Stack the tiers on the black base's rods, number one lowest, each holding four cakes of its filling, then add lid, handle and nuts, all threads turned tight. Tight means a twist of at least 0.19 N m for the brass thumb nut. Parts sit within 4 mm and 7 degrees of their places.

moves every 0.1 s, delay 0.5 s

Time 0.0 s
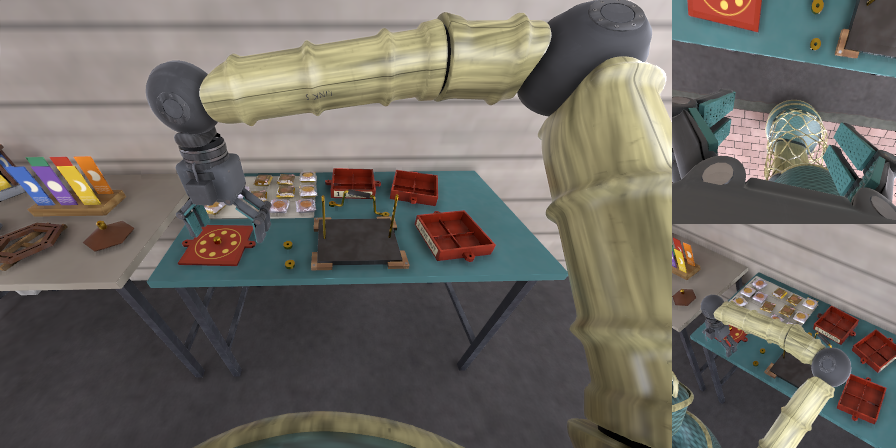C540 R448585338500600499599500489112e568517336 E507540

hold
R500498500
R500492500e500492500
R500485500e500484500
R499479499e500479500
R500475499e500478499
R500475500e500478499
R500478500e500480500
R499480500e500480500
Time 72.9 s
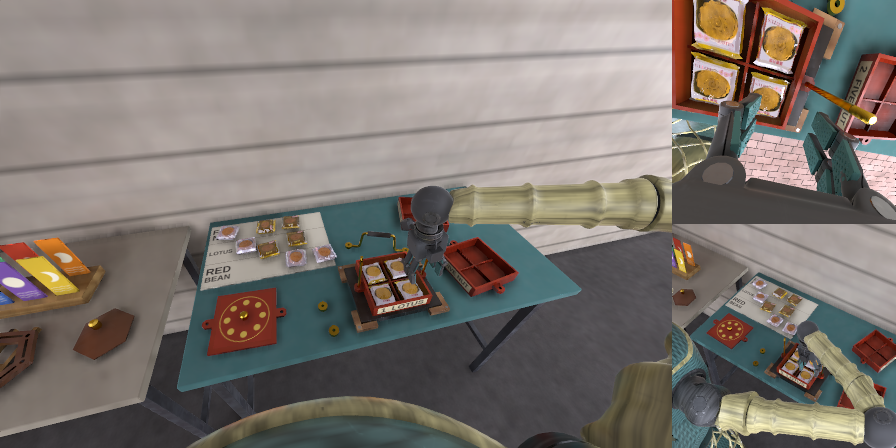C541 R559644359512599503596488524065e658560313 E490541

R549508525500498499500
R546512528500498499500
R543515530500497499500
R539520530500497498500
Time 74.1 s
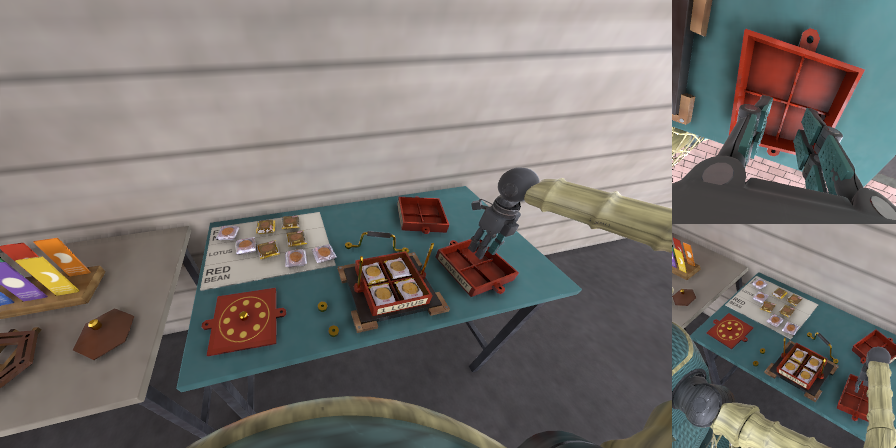C542 R613652387500600499593501536040e674577283 E490541

R499499500500500500491
R499503500
R499510500500500500481
R500520501
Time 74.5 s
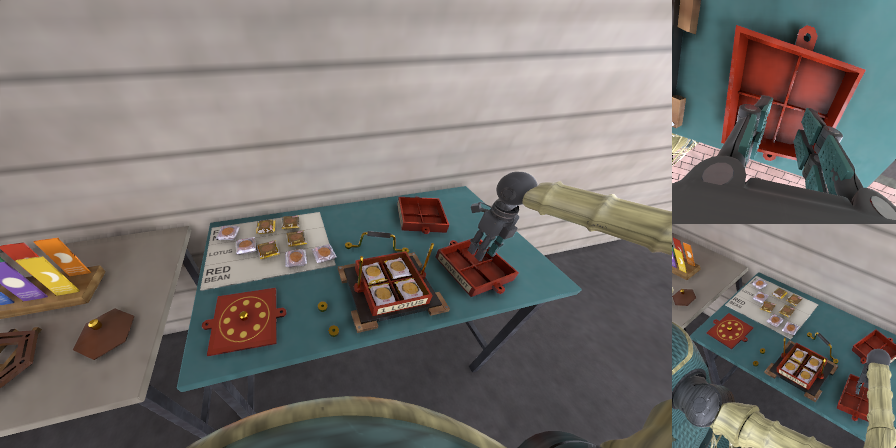C541 R614655387500600500593500536040e674577284 E490541

R501530501
R500531500
R499524500
R499517499
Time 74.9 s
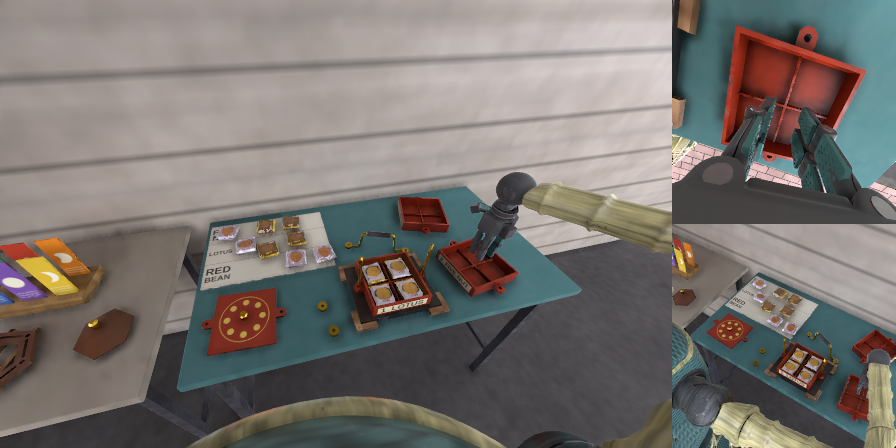C541 R614656387500600500593500536028e674577285 E490541

R499512499
R499507500e500503501
Re501505499
hold
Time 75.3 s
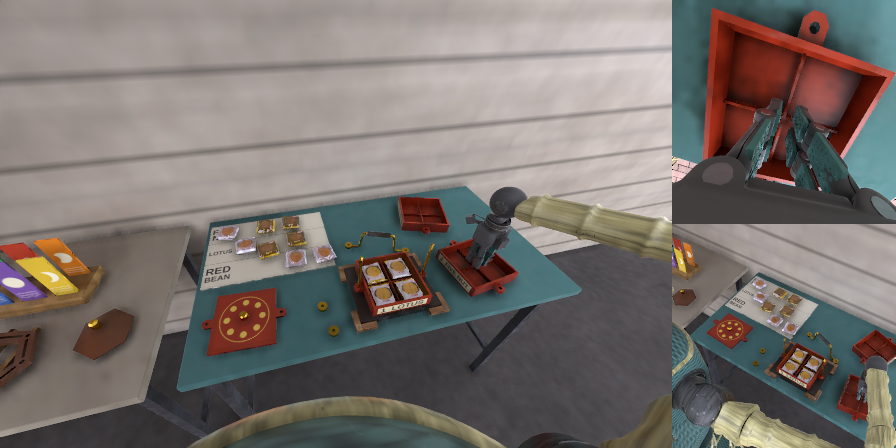C542 R614668388500600499593500536017e673577287 E490541

R500499500500500500483
hold
hold
hold
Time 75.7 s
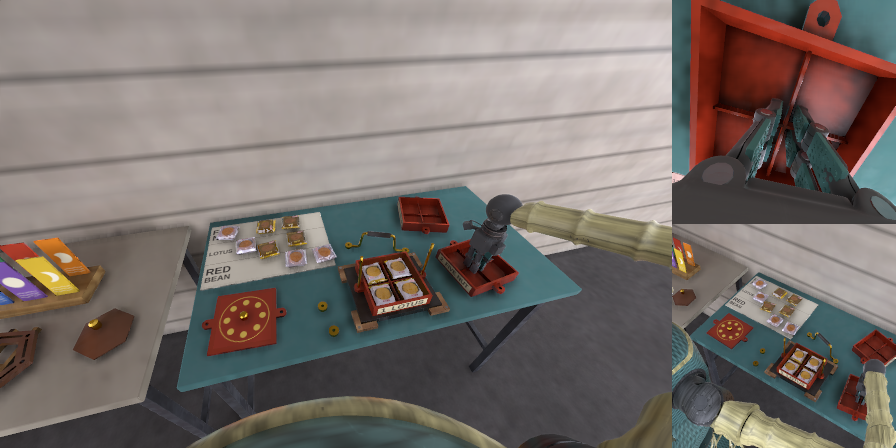C541 R614673388500600500593500536017e672577289 E490541

hold
hold
R499492499
R499483499500501500500
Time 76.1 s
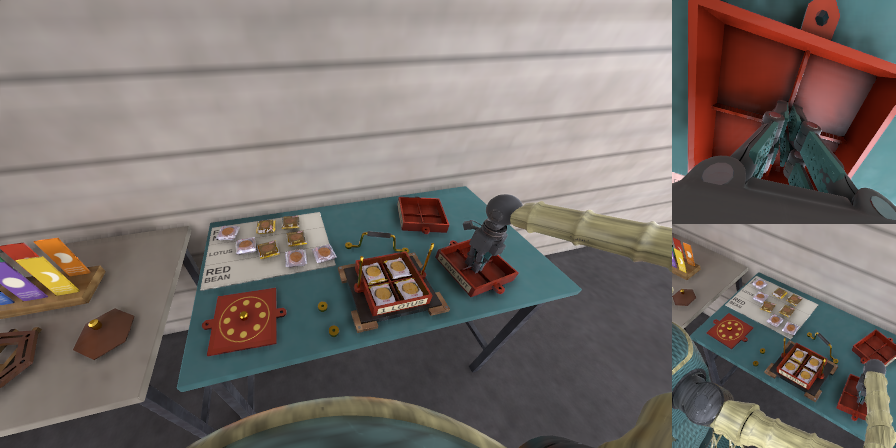C541 R614673388500600500593500536004e672578289 E490541

R498470499500505500500
R496460498500509500500
R494456496500513500500
R492457495500517499500
R488458494500519499500
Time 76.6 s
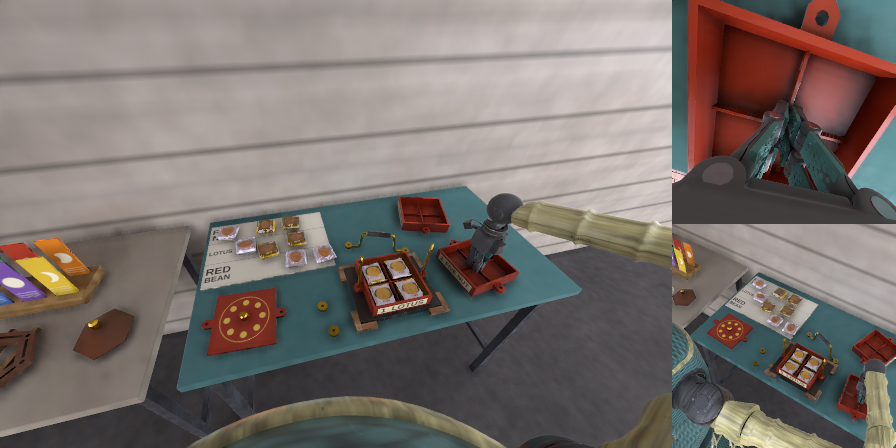C542 R614671387500600500594500535004e672578288 E490541

R485459492500519500500
R483460490500518500500
R481462489499518500500
R477464488499519500500
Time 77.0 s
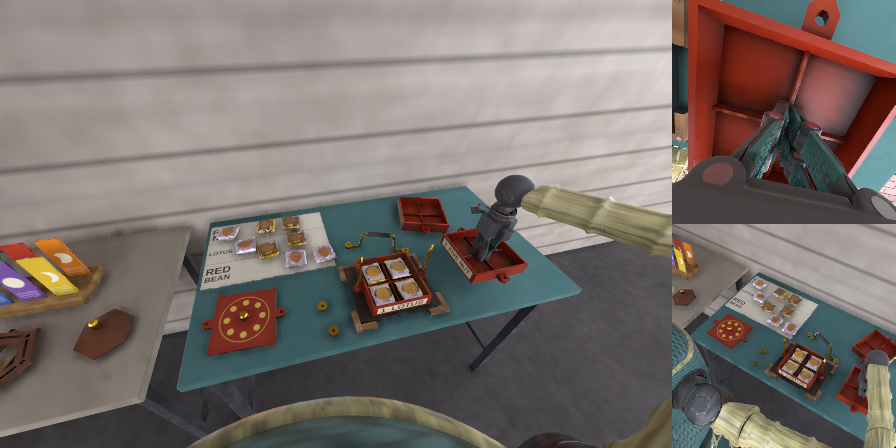C541 R612654386500600500598500520004e674577284 E490541

R474465488500519500500
R472468487500518500500
R470470486500519501500
R467473487499519501500
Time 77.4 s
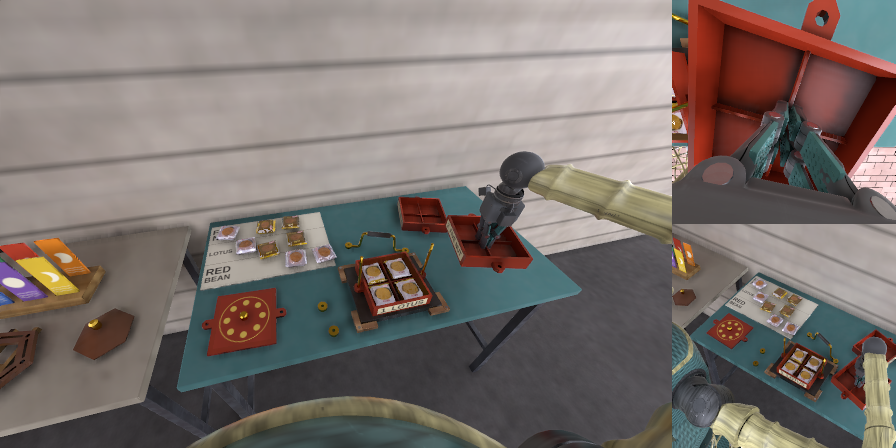C541 R606637383500600501600500492004e674576283 E490541

R465475487499518500500
R463479488500518500500
R461481488500519500500
R460484489500519501500
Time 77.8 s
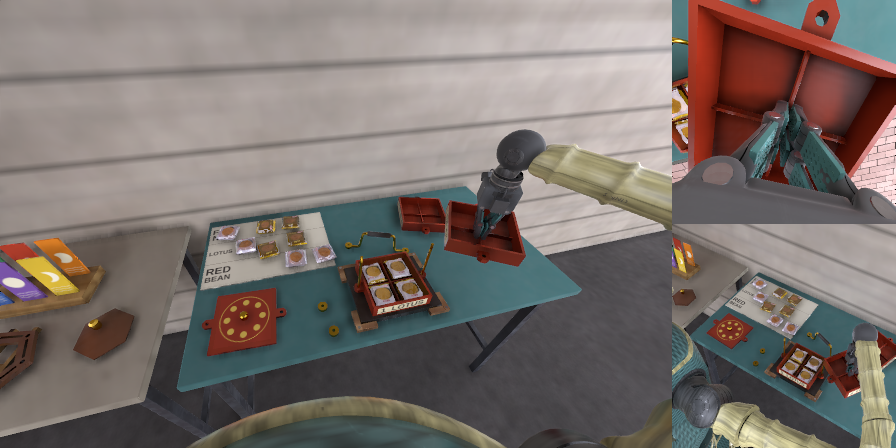C541 R595623377500600501593500464004e673572285 E490541

R458488491500518501500
R457493492500518501500e483480525
R457497493500519501500e480480527
R457503495500519501500e479481528
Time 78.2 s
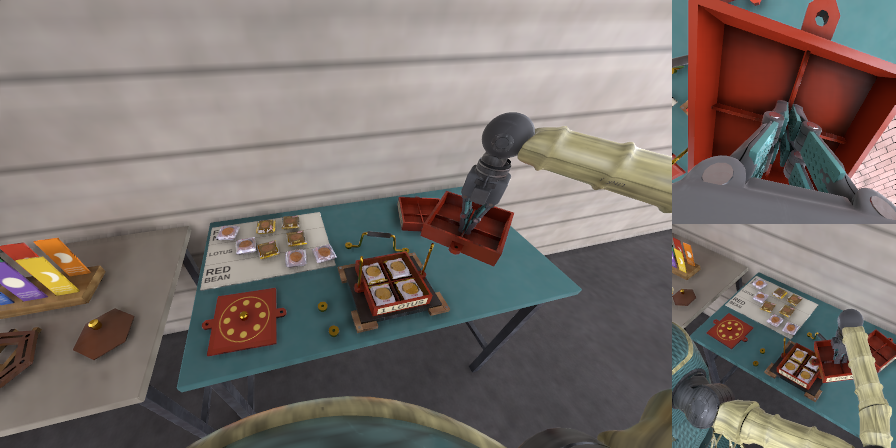C541 R580613372501600500579500439004e671565290 E490541

R458508497500518501500e477482529
R461516499500518501500e477486528
R466524500500518501500e479491526
R476532500500513501500e484499521
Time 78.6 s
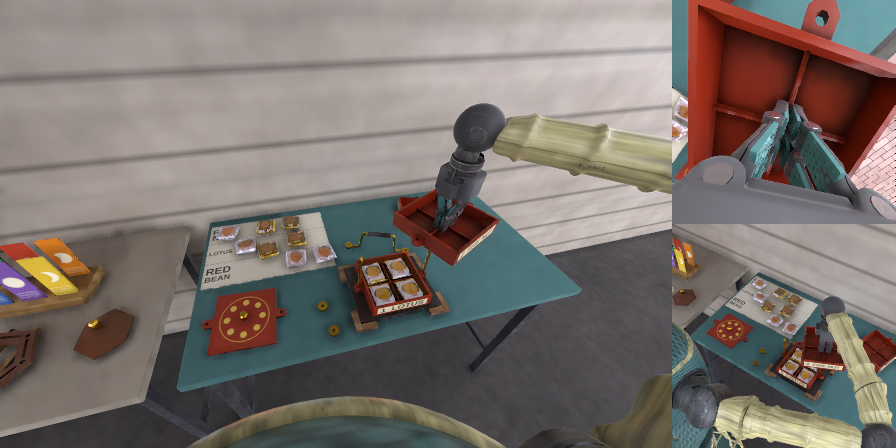C541 R562608368500600500559500419004e664556300 E490541

R486536500500508501500e490506515
R494530500
R499520500500501500500
R500510499
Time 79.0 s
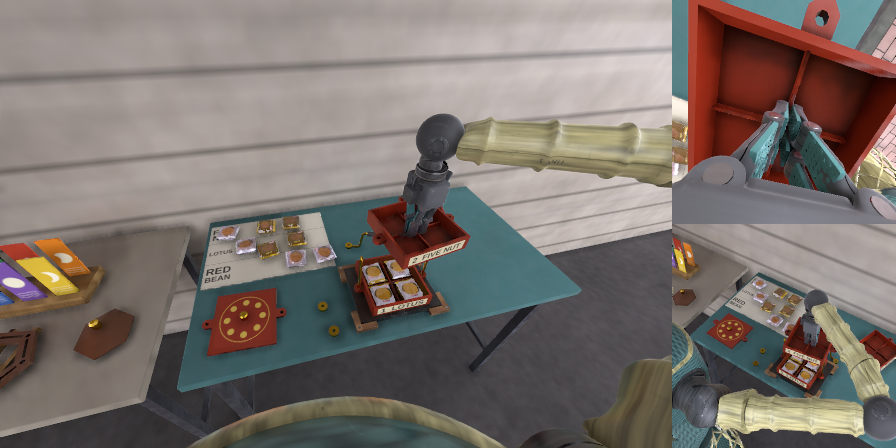C541 R545614366500600500533500406004e655548313 E490541

hold
hold
hold
R500502501
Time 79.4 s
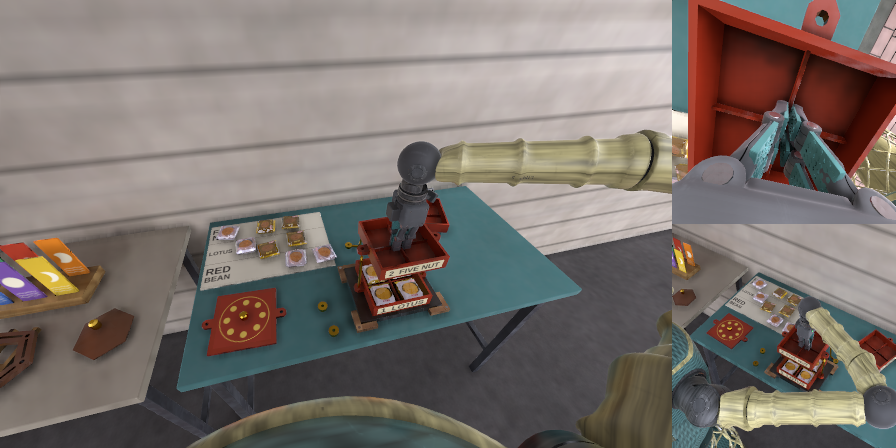C542 R540627366500600500523500403004e649549320 E490541

R499505501500500501500
R499506500
R500505500
R499505500
R499506499
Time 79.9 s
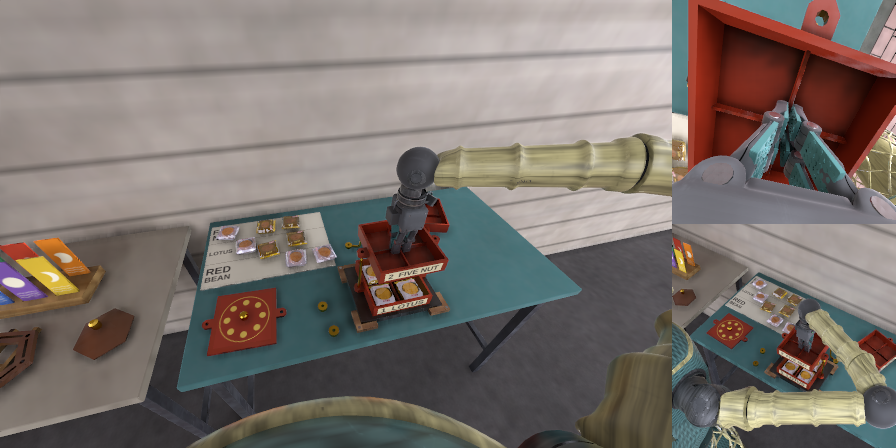C541 R540629366500600500523500403004e649549320 E490541

hold
hold
hold
hold
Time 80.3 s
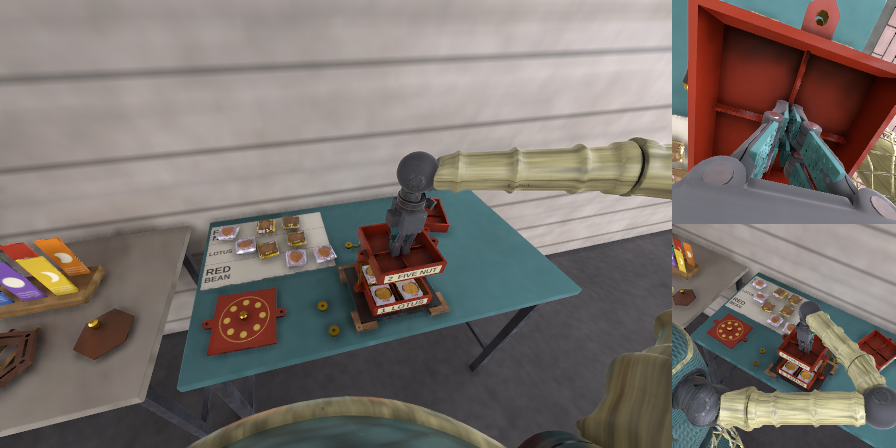C541 R540632367499600500523500403004e649551321 E490541

hold
R499506500
R499513500
R500521500
R500527499
R500530499500500500500
